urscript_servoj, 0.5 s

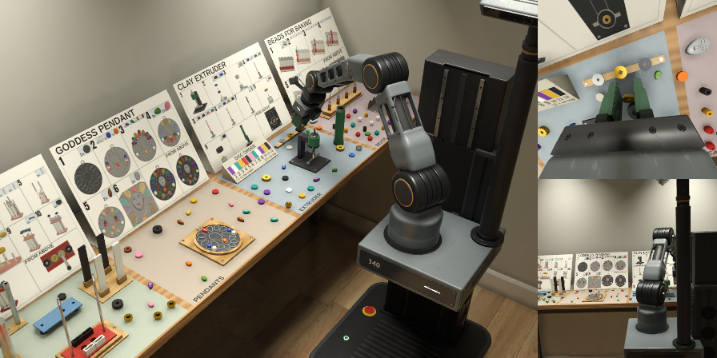R joints 114 31 91 12 34 155, -154 -532 851, -6 -42 -91, -99 14 0, 21. Torso joints 359. Base. Camera 1399 518 1879, -66 -50 -56, -60 80 0
servoj([1.9918, 0.5457, 1.5932, 0.2106, 0.5926, 2.7071])
rq_move(198)
set_torso([0.359])
set_base([0.000, 0.000, 0.0000])

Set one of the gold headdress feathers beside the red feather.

servoj([1.9089, 0.5505, 1.5108, 0.3974, 0.7807, 2.1811])
rq_move(204)
set_base([0.000, 0.000, 0.0001])
